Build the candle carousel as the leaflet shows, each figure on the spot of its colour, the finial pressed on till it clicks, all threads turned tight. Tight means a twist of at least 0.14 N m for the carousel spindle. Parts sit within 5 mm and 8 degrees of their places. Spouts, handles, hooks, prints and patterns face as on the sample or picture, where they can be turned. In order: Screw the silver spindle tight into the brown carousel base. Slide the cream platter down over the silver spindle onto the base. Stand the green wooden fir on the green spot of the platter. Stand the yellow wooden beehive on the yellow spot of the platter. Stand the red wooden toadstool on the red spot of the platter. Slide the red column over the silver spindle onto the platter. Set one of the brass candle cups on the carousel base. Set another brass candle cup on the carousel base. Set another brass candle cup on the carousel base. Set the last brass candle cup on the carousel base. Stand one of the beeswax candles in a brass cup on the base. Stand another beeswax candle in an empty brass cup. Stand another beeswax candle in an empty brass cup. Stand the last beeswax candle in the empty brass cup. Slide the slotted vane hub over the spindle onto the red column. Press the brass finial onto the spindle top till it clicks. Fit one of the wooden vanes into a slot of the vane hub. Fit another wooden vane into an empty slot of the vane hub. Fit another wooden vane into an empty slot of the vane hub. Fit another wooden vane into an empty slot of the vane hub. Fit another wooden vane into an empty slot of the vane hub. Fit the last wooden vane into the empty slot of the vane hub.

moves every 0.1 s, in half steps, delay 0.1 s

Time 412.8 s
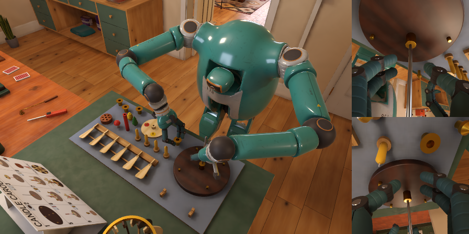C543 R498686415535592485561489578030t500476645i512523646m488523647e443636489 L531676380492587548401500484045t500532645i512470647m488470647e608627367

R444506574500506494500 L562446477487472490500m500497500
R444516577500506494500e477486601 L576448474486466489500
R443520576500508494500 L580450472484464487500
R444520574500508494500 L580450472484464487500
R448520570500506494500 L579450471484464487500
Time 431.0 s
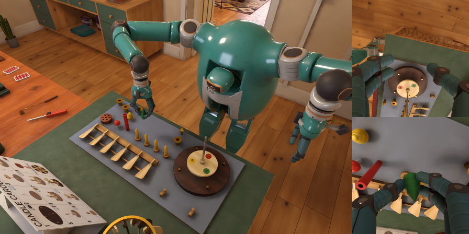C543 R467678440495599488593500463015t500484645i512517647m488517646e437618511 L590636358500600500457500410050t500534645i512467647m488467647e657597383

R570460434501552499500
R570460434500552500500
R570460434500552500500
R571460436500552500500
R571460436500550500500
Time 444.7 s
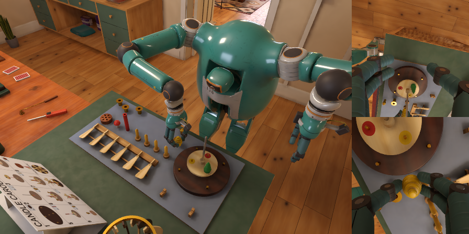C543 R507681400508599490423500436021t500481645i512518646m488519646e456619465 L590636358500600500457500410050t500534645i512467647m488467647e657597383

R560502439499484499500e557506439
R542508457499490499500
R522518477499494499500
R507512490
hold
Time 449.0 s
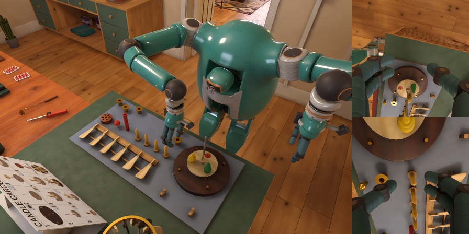C543 R495677405496600497442495419042t500470645i512529646m488529647e454614467 L590636358500600500457500410050t500534645i512467647m488467647e657597383

R414502562504480504500e454494578
R412498562504480504500e460490581
R412502562504482504500e466492581
R413500560504482504500e473488582
R413500560504480504500
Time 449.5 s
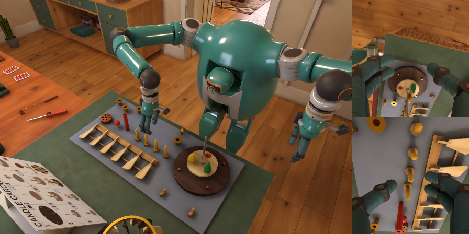C543 R469677424493600499460496408042t500470645i512529646m488529647e440611494 L590636358500600500457500410050t500534645i512467647m488467647e658597383

R413500560504480504500
R413500560504480504500
R413500560503480506500
R416506557501482504500
R420518556503482503500
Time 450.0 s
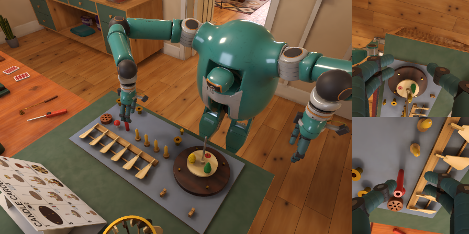C543 R445677441489599501478498402042t500470645i512529646m488529647e437609515 L590636358500600500457500410050t500534645i512467647m488467647e657596383

R431544547503484503500e500502545
R445564536501488504500
R462558524501492504500
R476540516500494503500
R489520509
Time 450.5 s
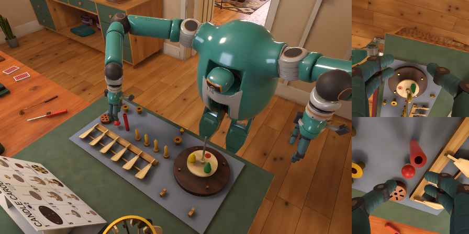C543 R429690452487599501490500400042t500470645i512529646m488529647e437612523 L590636358500600500457500410050t500534645i512467647m488467647e657597383

hold
hold
hold
hold
R500514500
R500530500503500500500
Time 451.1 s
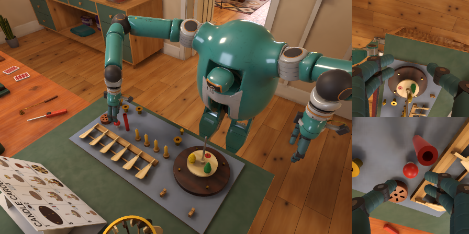C543 R428692453486599501491500400042t500470645i512529646m488529647e437612523 L590636358500600500457500410050t500534645i512467647m488467647e657596383

R499542499
R499542499t500504500i500496500m500495500
R500534500i500495500
R500522500t500504500m500495500
R501512501t500501500i500499500m500498500
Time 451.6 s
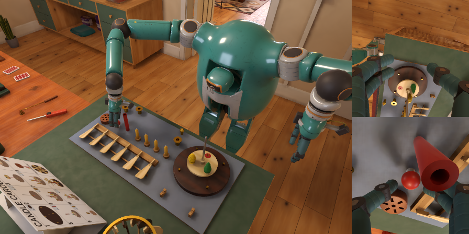C543 R428701453486599502491501400036t500473645i512527646m488526647e437616521 L590636358500600500457500410050t500534645i512467647m488467647e657597383

Rt500505499i500497499m500496499
Rt500501500i500499500m500499500
Rt500504499i500497499m500496499
Rt500503501i500496501m500496501
hold
Rt500503501i500497501m500496501
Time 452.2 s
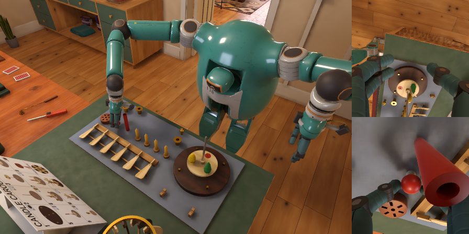C543 R428702453486599502491501400026t500478645i512522646m488521647e437617521 L590636358500600500457500410050t500534645i512467647m488467647e657596383

Rt500498500i500495500m500501499
Ri500497500m500501499
Rt500505499i500497499m500495499
Rt500510497i500497498m500492498
Rt500507498i500499499m500495499
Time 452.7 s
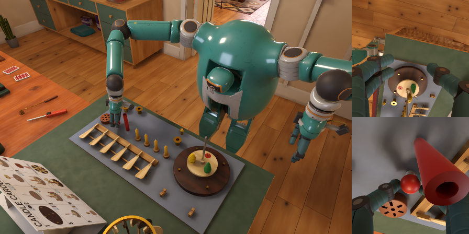C543 R428702453486599502491501400023t500479646i512519647m488519647e437617521 L590636358500600500457500410050t500534645i512467647m488467647e657596383

Rt500506498i500497499m500495499
Rt500506498i500496499
Rt500507498m500493498
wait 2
R500492500
R500480500i500495499
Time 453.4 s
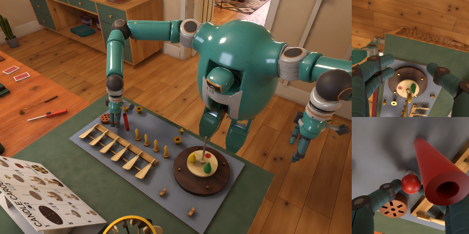C543 R428702453486599502491501400023t500479645i512519646m488519647e437617521 L590636358500600500457500410050t500534645i512467647m488467647e657597383

R500460500t500508498
R500440500m500492498
R500430500
R501428499e504464510
R510424496500496500500
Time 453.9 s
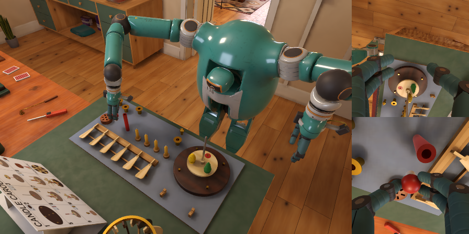C543 R429686453486599502491501400022t500479646i512519647m488519647e438610524 L590636358500600500457500410050t500534645i512467647m488467647e657596383

R521424490500492500500m500492497
R545436477500482500500t500509497
R568450465500474500500
R583472458500468500500i500495498
R589496455501466501500
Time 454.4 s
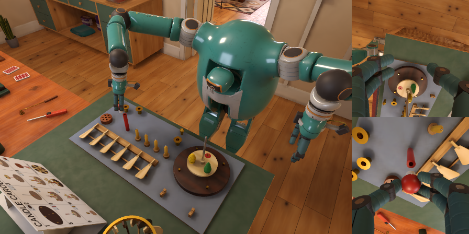C543 R443670445486599499510500400022t500479646i512519647m488519647e438605519 L590636358500600500457500410050t500534645i512467647m488467647e657596383

R591506452500466500500m500491497e501506434
R591510452501466499500e503506431
R591510452500464500500e508510426
R593510451499464499500e512514422
R591510452500464497500e516514421
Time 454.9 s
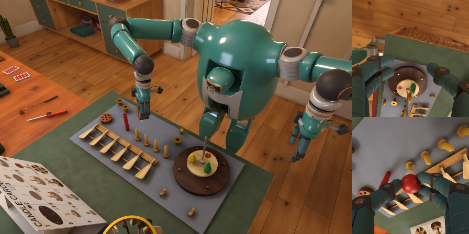C543 R468673431487599494542500409022t500479646i512518646m488519647e439608499 L590636358500600500457500410050t500534645i512467647m488467647e657597383

R591510452500464500500e522512418
R590508451500466500500
R591510452499466499500
R590510454499464499500
R591510452499464499500
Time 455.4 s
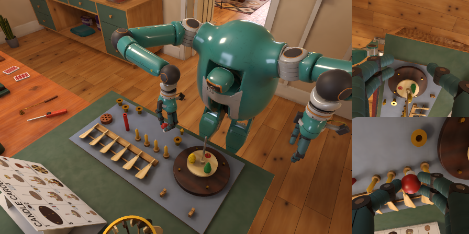C543 R494675418490599491570500429022t500479646i512518646m488519647e448612476 L590636358500600500457500410050t500534645i512467647m488467647e657597383

R591510450500464500500
R590510451500466500500e556504426
R591510452499466499500
R591510452499464499500
R587508454499466499500
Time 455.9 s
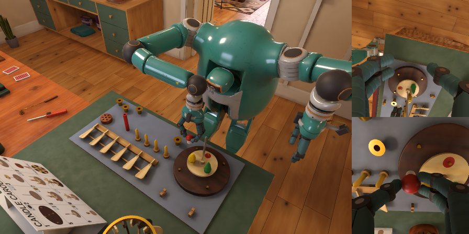C543 R519678404494599488590500456022t500479646i512519646m488519647e464614456 L590636358500600500457500410050t500534645i512467647m488467647e657597383

R580508458499470499500
R559512468499478499500
R535514481500486500500
R514510491
R503504497497498500500
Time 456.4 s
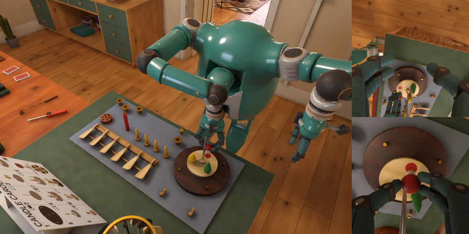C543 R533681397496599487596500473022t500479646i512519646m488519647e474617448 L590636358500600500456500410050t500534645i512467647m488467647e657597383

hold
R499500501
hold
R499510501503500500500
R500520503504500499500
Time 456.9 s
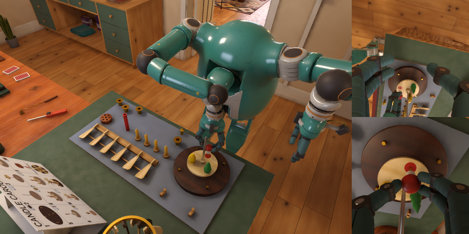C543 R533682396496599487596500474022t500479646i512519646m488519647e475618448 L590636358500600500457500410050t500534645i512467647m488467647e657597383

R501522501
R500518500
R500518500
R500516500i500496499
hold
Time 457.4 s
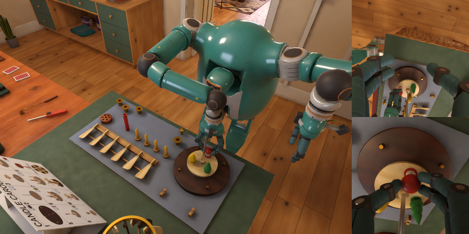C543 R533688397497599488596500474022t500479646i512519646m488519647e475621448 L590636358500600500457500410050t500534645i512467647m488467647e657597383

R500502500
hold
hold
Rt500505499i500498500m500495499
R500498500t500500501i500499500m500499500
Rt500498500i500501500m500502500
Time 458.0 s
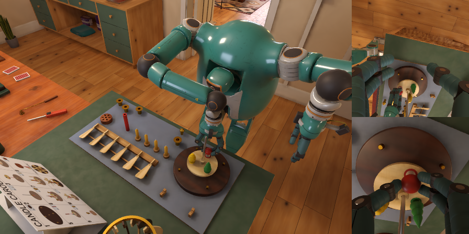C543 R533688397497599488596500474022t500479646i512519647m488519647e475621448 L590636358500600500457500410050t500534645i512467647m488467647e657597383

Rt500497500i500503500m500503500
Rt500497499i500504500m500504500
Rt500493500i500508500m500508500
Ri500508500
Rt500495500
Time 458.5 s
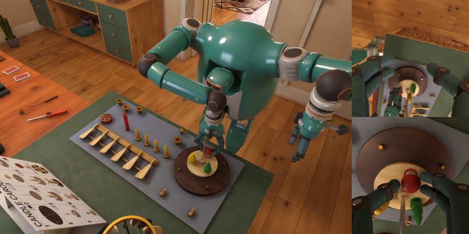C543 R533688397497599488596500474035t500473646i512525647m488525647e475621448 L590636358500600500457500410050t500534645i512467647m488467647e657597383

hold
hold
hold
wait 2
R500476500
R494456503t500505500i500495500m500495500e496468504
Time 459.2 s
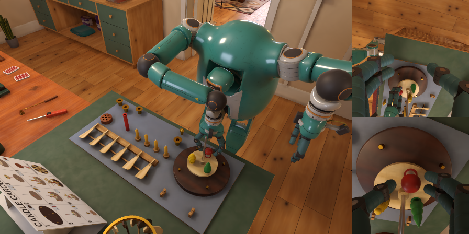C543 R533687397497599488596500474042t500469646i512529647m488529647e475621448 L590636358500600500457500410050t500534645i512467647m488467647e657597383

R470454516503500500500t500506500m500494500
R444466532t500506500i500495500m500494500
R423484542t500502500i500499500m500498500
R410494546503500500500t500505499i500496499m500496499
R406498551504500499500t500502500i500497500m500498500
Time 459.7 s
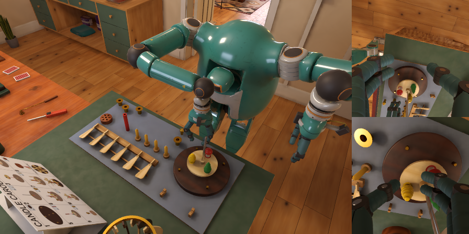C543 R517678405497599490596500473030t500476646i512524647m488522647e461615459 L590637358500600500457500410050t500534645i512467647m488467647e657596383

R409498550504500499500t500503499i500498499m500497499
R409500550506500500500t500500501i500499500m500499500e441490577
R407500549t500499500m500501500e447486580
R407498549504500499500t500499500m500501500
R407498549504500499500
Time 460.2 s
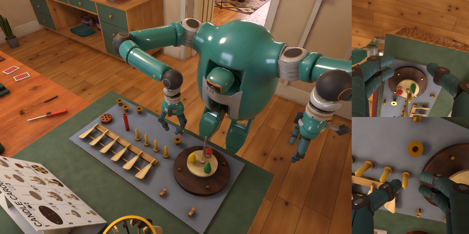C543 R491678420499600493596500473027t500477646i512522646m488521647e445613481 L590637358500600500457500410050t500534645i512467647m488467647e657597383

R409498548503500500500
R407498549503500500500
R409498548504500499500
R407500549506500500500e487484577
R409500548
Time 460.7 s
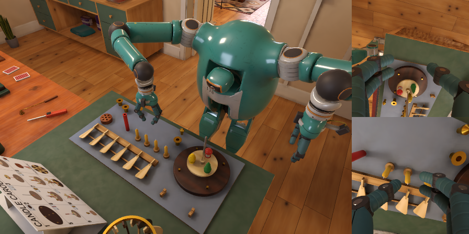C543 R465677434500600497596499474027t500477645i512522646m488521646e438611504 L590636358500600500457500410050t500534645i512467647m488467647e658597383

R409498548503500500500
R411500548504500499500
R418500543
R438506532
R461512520501500501500
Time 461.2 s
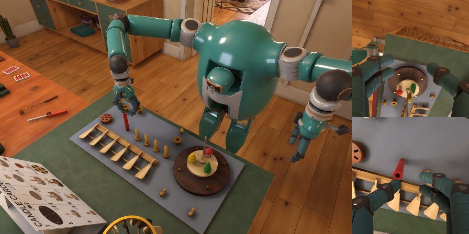C543 R443677446501600499597499474027t500477645i512522646m488521646e438609520 L590636358500600500457500410050t500534645i512467647m488467647e657596383

R479508510
hold
hold
hold
R501520499503502500500
R500540497
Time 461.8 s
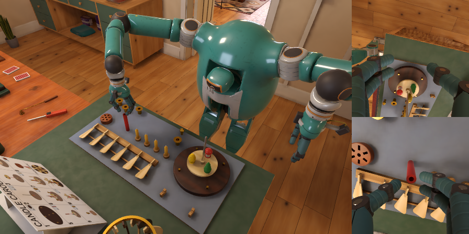C543 R441679447500600500596500474027t500477645i512522646m488521646e437610521 L590636358500600500457500410050t500534645i512467647m488467647e657596383

R499550499503500500500
R499550499t500504500i500497500m500496500e498514490
R501542499t500505500i500496500m500495500
R500526500t500505500i500496500
R501514501t500505500i500496500m500495500
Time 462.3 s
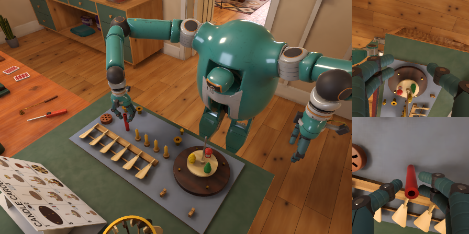C543 R441691447500600502596501474020t500481645i512519646m488518647e437614518 L590636358500600500457500410050t500534645i512467647m488467647e657596383

R500506500t500505500i500496500m500495500
Rt500505500i500496500m500495500
Rt500505500i500496500m500495500
Rt500505500i500496500m500495500
Rt500499500i500495500m500500499
